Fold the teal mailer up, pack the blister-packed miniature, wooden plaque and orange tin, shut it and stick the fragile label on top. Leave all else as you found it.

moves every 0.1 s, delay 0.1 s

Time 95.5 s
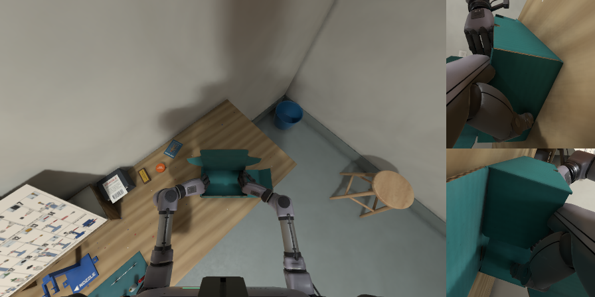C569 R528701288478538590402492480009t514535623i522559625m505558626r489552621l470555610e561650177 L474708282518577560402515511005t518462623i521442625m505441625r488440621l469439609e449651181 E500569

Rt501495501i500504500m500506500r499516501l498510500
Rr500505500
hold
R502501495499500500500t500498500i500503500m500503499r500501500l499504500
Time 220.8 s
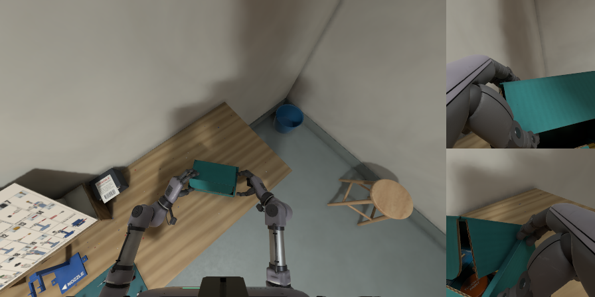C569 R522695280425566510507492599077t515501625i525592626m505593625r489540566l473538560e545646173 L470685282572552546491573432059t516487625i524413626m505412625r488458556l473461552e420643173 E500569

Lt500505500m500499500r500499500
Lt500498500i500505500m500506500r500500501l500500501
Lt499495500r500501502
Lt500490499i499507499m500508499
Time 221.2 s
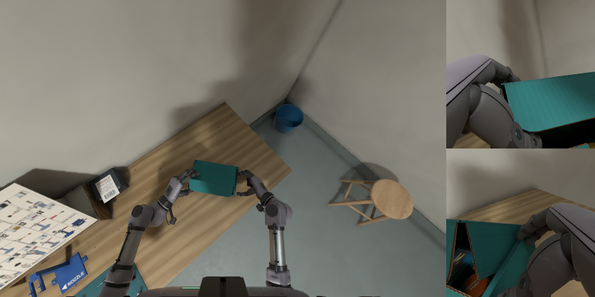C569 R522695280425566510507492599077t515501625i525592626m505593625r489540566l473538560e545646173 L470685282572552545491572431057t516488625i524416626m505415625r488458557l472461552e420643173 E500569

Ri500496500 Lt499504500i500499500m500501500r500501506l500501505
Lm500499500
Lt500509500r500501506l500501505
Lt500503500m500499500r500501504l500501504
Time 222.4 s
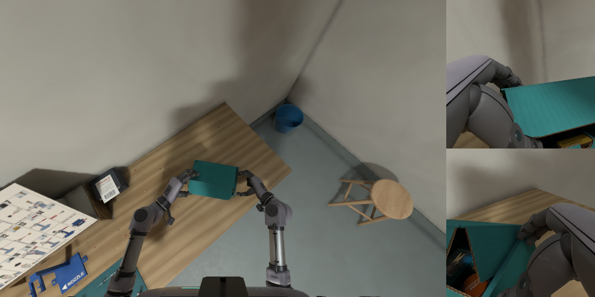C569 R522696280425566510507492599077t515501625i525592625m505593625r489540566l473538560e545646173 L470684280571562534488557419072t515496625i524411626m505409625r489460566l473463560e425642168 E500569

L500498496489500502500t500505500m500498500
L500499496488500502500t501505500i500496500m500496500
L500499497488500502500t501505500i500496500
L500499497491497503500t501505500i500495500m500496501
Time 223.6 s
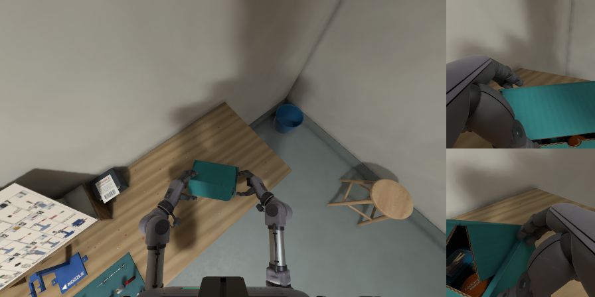C569 R522696280425566510507492599077t515501625i525593625m505593625r489540566l473538560e545646173 L470682276559575529503534406096t516510624i526397625m505395625r489460566l473463560e453640160 E500569

Lt499500500m500502501
Ri500496501 L500501498m500502501
L500503496499500500500i500499500
L500504495
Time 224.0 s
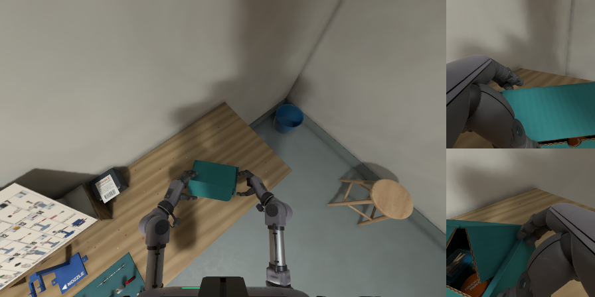C569 R522695280425566510507492599077t515501625i525592626m505593625r489540566l473538560e545646173 L470683275559575529503534406096t515510624i526397625m505396626r489460566l473463560e452640160 E500569

L500505494499501501500i500501500m500501500
L499504497499501501500t500499500i500501500
L500502501499500500500t500492502i500502501m500504500r500500499l500500499
L501501505500499499500t500493502r500500497l500500498
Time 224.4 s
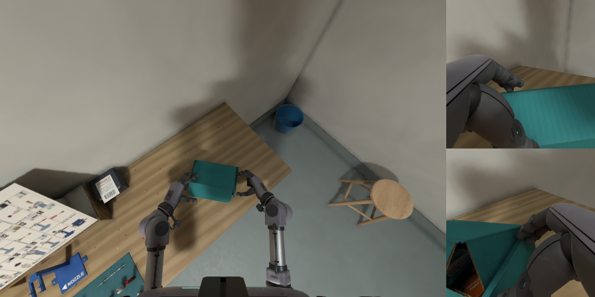C569 R522695280425566510507492599077t515501625i525593626m505593625r489540566l473538560e545646173 L470684274559576528502533405096t515509624i525401626m505396625r489460566l473463560e452640160 E500569

L502502506501499500500t500501500i500497499m500501500r500500501l500499500
L502502507502500500500r500500501l500500501
L502502508i500498499
L501502508501500499500t501500500i500500499m500501500
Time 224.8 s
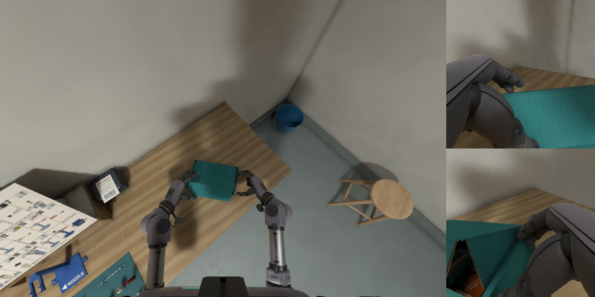C569 R522695280426566510507492599077t515501625i525593626m505593625r489540566l473538560e545646173 L471685277559575529503534406096t515509624i526398626m505397625r489460566l473462560e453642162 E500569

L501502506502499499500i500501500
L501502505t500497501
L501502505502499500500t500491502i500504501m500504500r500500499l500500499
Ri500495500 L501502506t500483504i499508502m500508501r500500497l500500497
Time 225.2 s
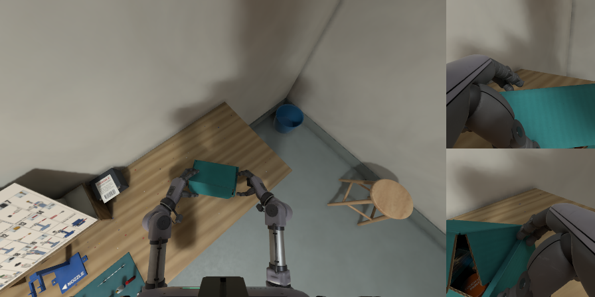C569 R522695280426566510507492599077t515501625i525593626m505593625r489540566l473538560e545646173 L471685280559574532504537407094t515508624i525400626m505399625r489460566l473463560e453643164 E500569

L501502505502499500500t500474503i499512502m500512500
L502502505502499499500t501476503i499511502m500513501r500500497
L502503504501499499500t501481500i500508500m500515500r500500497l500500498
L501503504501499499500i500505500m500513500l500500498
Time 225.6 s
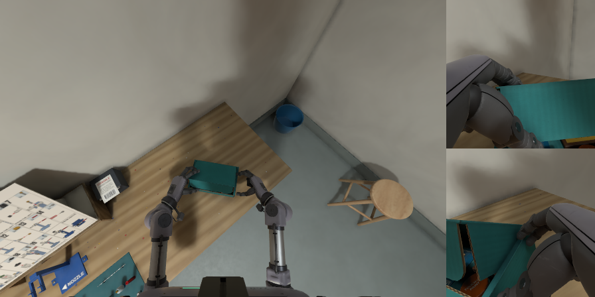C569 R522696280426566510507492599077t515501625i525593625m505593625r489540566l473538560e545646173 L471686283559572535505540408061t515487628i524413628m505408626r489460562l473463557e453644165 E500569

L501502504502499499500t501497498r500500497l500500498
L501503503502499500500t500496498i500502499m500508499r500499497l500500498
L502503503501498499500t500494498i500504499l500499498
L502502503t501489498i500505499m500507500r500499498l500499498
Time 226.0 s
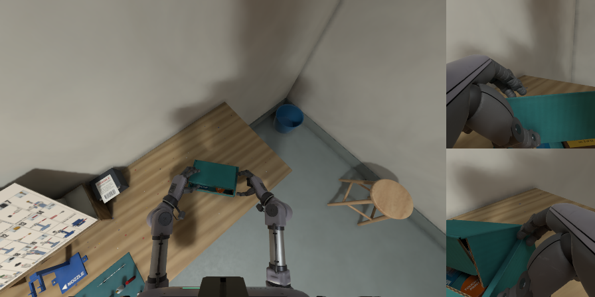C569 R522696280426566510507492599077t515501625i525593625m505593625r489540566l473538560e545646173 L472686284559571538507542410056t515486626i524416627m505414625r488459559l473462554e453644166 E500569

Lt501490497i500507498m500508500r500499498l500499498
Ri499495501 L500501500500500500500t501492498i499508498m500509500l500499498
Lt500496499i500505499r500499499
Lt500499500i500501500m500506500l500499499
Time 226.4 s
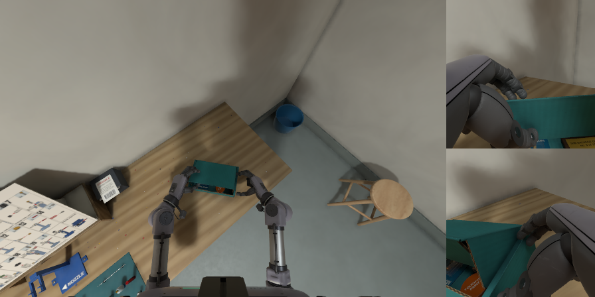C569 R522696280426566510507492599077t515501625i525592625m505593625r489540566l473538560e545646173 L472686285559570539508543410046t515481624i523425625m505417625r488458556l473461552e453644166 E500569

Lt500499500i500498500m500505500r500500501l500499501
L501501500498500500500t500499500i500499500m500502500
L501502501496501499500i500501500m500499500r500501500l500501500
L501502502495501498500t501498500i500501500r500500499
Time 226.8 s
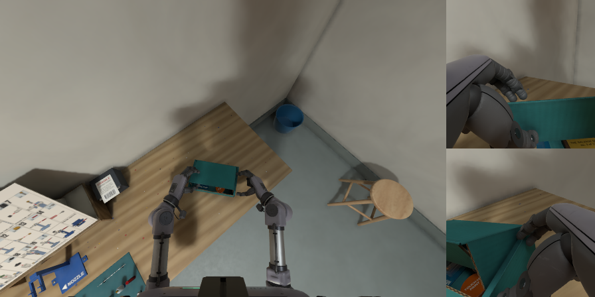C569 R522695280426566510507492599077t515501625i525593625m505593625r489540566l473538560e545646173 L472686285559571538508542410049t514484624i523424625m505417625r488458557l472460552e453644167 E500569

L500503502495501498500t501499500i500499500m500499500
L500503502495501498500t501499500m500499500
L500503502495501498500t501500500i500497500m500499500
L501503502495501498500t501504500i501494500m500496500r500500501l500500501
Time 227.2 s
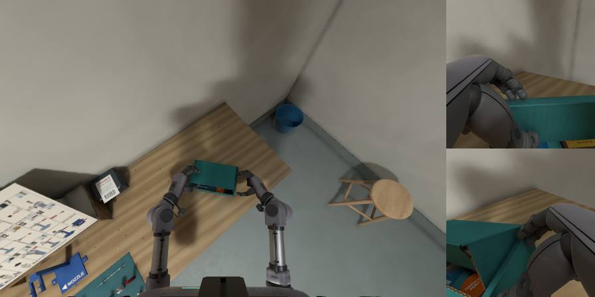C569 R522695280426566510507492599077t515501625i525593625m505593625r489540566l473538560e545646173 L472687286563571532508535407053t514486624i523423625m505413625r488458556l473461551e452645169 E500569

L501502503495501498500t501509500i501489500m500493500r500501505l500501504
L501502502t502513500i501487501m500489500l500501505
L500501501t501514499i501488500m500487499r500501506l500501505
Lt501510499m500494500r500501505l500500504
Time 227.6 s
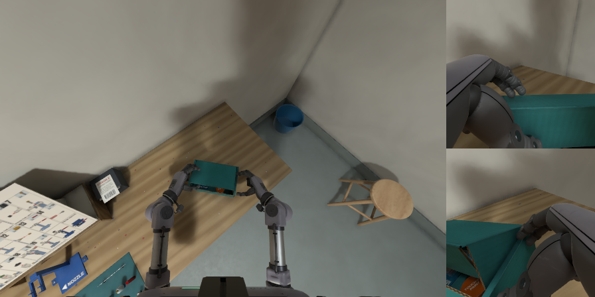C569 R522695280426566510507492599077t515501625i525592625m505593625r489540566l473538560e545646173 L472688286564572528507530405077t515499624i524411626m505404625r489459561l473462556e452646171 E500569

Lt500506499m500501500r500501504l500500503
Lt500501500i500499500m500505501r500500503
Lt500499500
Li500502500m500501500r500500501
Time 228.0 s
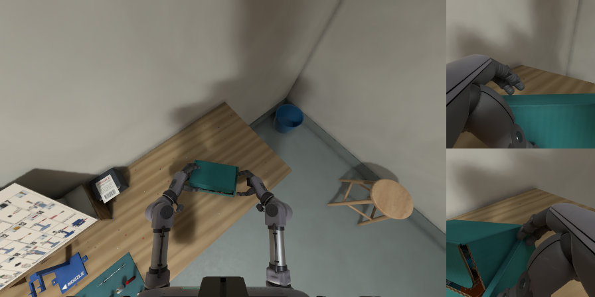C569 R522695280426566510507492599077t515501625i525593625m505593625r489540566l473538560e545646173 L472688286564572528507530405088t516507623i525406625m505403625r489460566l473462559e452646171 E500569

L501500499t499496501m500503500
L500500497502499499500i500502500m500504500
L500500495504498499500i500503500m500505500
L499501495504498499500t500497501m500505500
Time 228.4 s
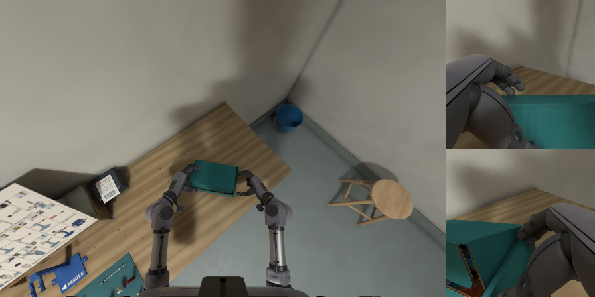C569 R522695280426566510507492599077t515501625i525592625m505593625r489540566l473538560e545646173 L472688285564570531509533406083t515505624i525409625m505407625r489460566l473462559e451646169 E500569

L500501496503498499500i500504501m500500499
L500501496502498499500t500493501m500501500r500500499
L500501495502498500500t500492501m500502500r500500497l500500498
L500502495501498500500
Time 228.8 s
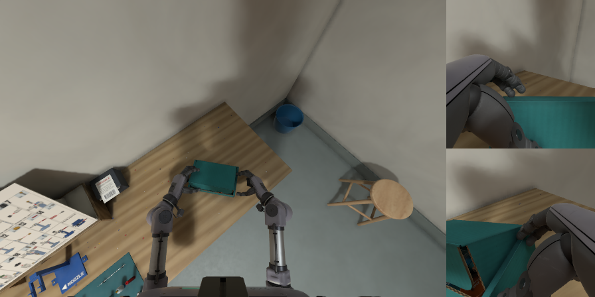C569 R522695280426566510507492599077t515501625i525592625m505593625r489540566l473538560e545646173 L471688284564569535512536408076t515500625i524412626m505406625r489460564l473462558e451644167 E500569

L500502495t500496501m500504500r500500497l500500497
L500502495499499500500m500505500r500500497
L500502494499498500500t500499500i500501500l500500498
L500502494498498500500r500499497l500499498
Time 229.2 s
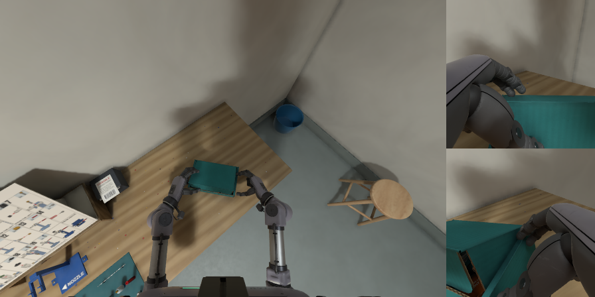C569 R522695280425566510507492599077t515501625i525592625m505593625r489540566l473538560e545646173 L471688282563569536514536408073t515498625i524413626m505407625r489460561l473462556e452643165 E500569

hold
L500501498t500498500m500503500l500499498
Lr500499499
Lt500498500
Li500501500m500504500
Lt500499500
Lt500499500
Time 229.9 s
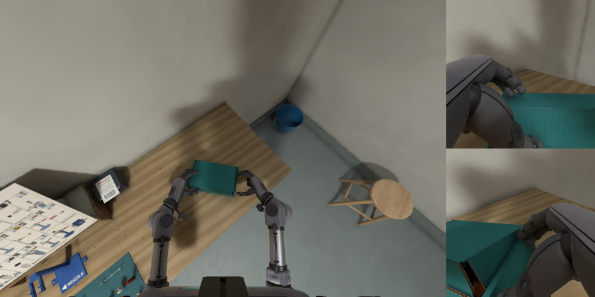C569 R522695280426566510507492599077t515501625i525592625m505593625r489540566l473538560e545646173 L471688281563569536514535407070t515495625i524414626m505407625r488458559l473461553e453643164 E500569

hold
Lt500499500i500501500
L500500499499500500500m500505500
L500500498496500500500
L500501497493500501500t500499500
L500501497491500501500
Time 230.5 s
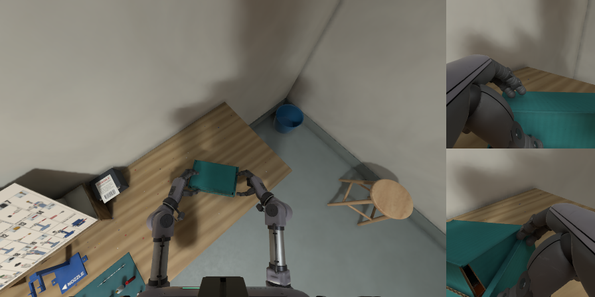C569 R522695280426566510507492599077t515501625i525592625m505593625r489540566l473538560e545646173 L471689281562571532514530406068t515495625i524415626m505409626r488458559l473461553e455643165 E500569

L500502496491500501500
L499503494494500501500
L499505492t500499500i500502500m500504500
Ri500496501 L499505490
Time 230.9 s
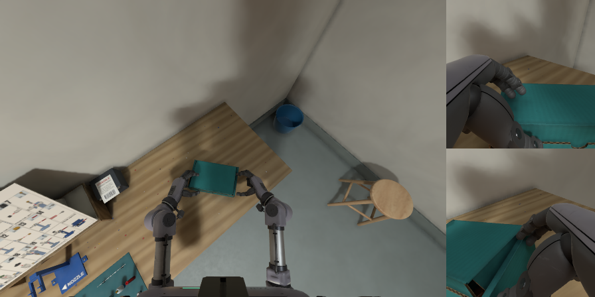C569 R522695280425566510507492599077t515501625i525592626m505593625r489540566l473538560e545646173 L471690278562574526514522403066t515494625i524416626m505410626r488458559l473461553e457643164 E500569

R500505497 L499505490t500498500
R501498497 L499506491502500500500m500504500
R503489497i500496500 L499508491504500500500i500501500
R506485498i500498500 L499507492504500499500i500501499m500505499
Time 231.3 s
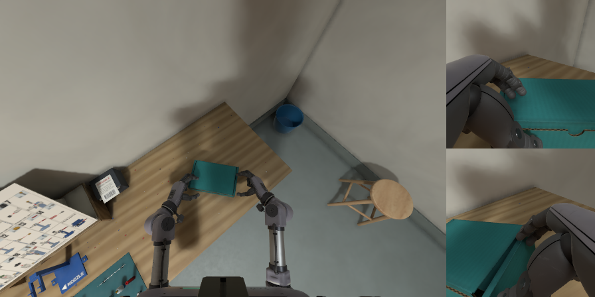C569 R523692279426567509507494600075t515501625i524588626m505593625r489540566l473538560e545646172 L470692274562573529514526404064t515492625i524417626m505411626r488458559l473461553e454641161 E500569

R505491499i500503499 Lt500498499i500502499
L500502499m500505500
Lt500497500i500502500m500505500
R500500500i500502500 L500500500500500500500t500496500m500506500
R505496499i500501500 L500502498501500500500t499499500i500498500m500504500r500501506l500501505
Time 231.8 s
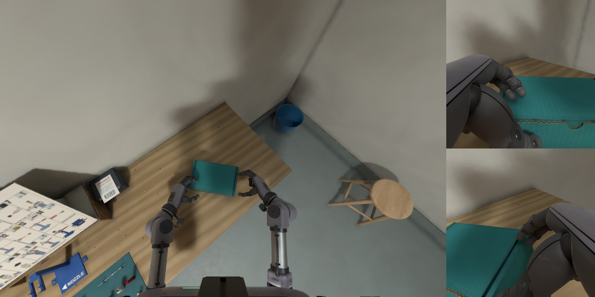C569 R524691279426567508507495600077t515501625i525592625m505593625r489540566l473538560e545646172 L470693274562572530514527405057t516489625i524420625m505414625r488458559l473461553e452640160 E500569

R512491498 L498505496503500500500m500503500
R520487496 L498506496m500502500l500501505
R526485495 L499506498t500501500m500503500r500501503
R522488496 L501504500
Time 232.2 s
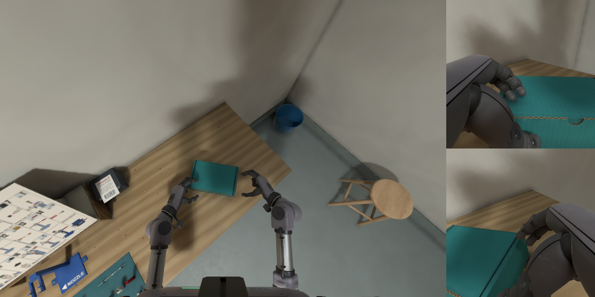C569 R531686277426567508507495600077t515501625i525592625m505593625r489540566l473538560e557645169 L469694273562571532514530406058t515489624i524417625m505416625r489459565l473462559e450640159 E500569

R510495498 L501503500
hold
hold
hold
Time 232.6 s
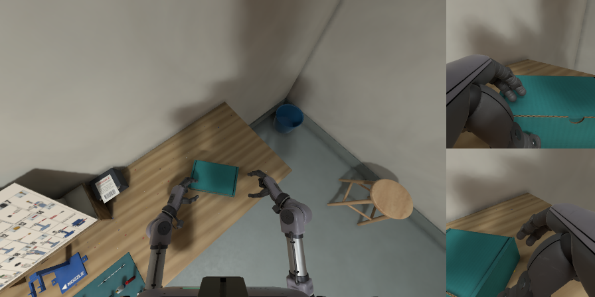C569 R534685277426567508507495600077t515501625i525592625m505593625r489540566l473538560e561645168 L469694273562571533514531406058t515489624i524417625m505416625r489460566l473462559e450640159 E500569

Lm500503501
L500500499
L500490499
L498479498
L491470496m500499500
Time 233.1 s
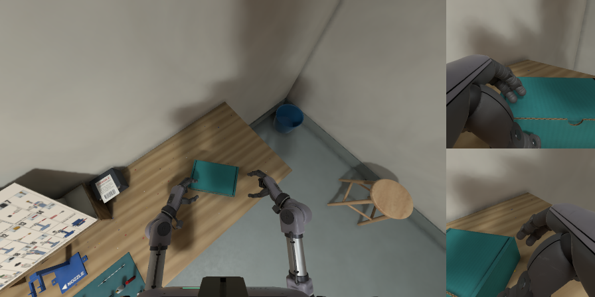C569 R534685277426567508507495600077t515501625i525592625m505593625r489540566l473538560e561645168 L469688273562572532514530406057t515489624i524417625m505419626r489460566l473462559e451639158 E500569

L482470493500501501500
L475472492500503504500
L472478493500506507500m500499499
L475487496501509510500
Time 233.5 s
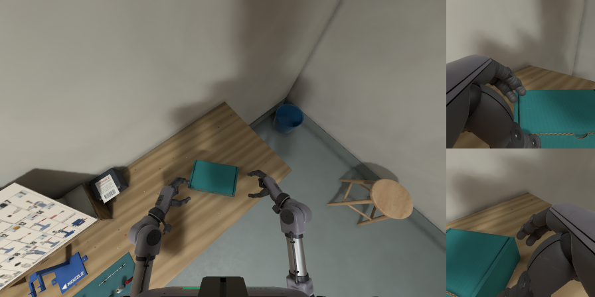C569 R534685277426567508507495600077t515501625i525592625m505593625r489540566l473538560e561645168 L458678269558576528505531405058t515489624i524417625m505417625r489460566l473462559e435635153 E500569

L477494498501511512500
L480497498500512513500
L480498498500512513500
L480499498500511513500
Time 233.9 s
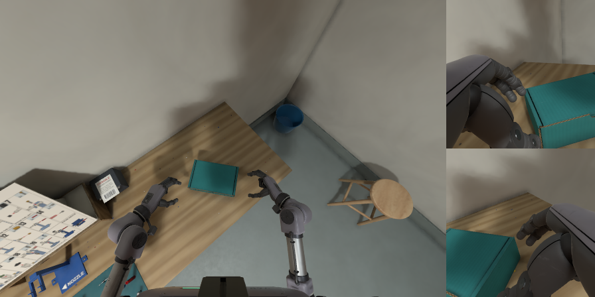C569 R534685277426567508507495600077t515501625i525592625m505593625r489540566l473538560e561645168 L450677268549585520486530406058t515489624i524417625m505417625r489460566l473462559e413629156 E500569

L480499498500511513500
L480499498500512513500
L480499499501512513500
L480499499501512514500
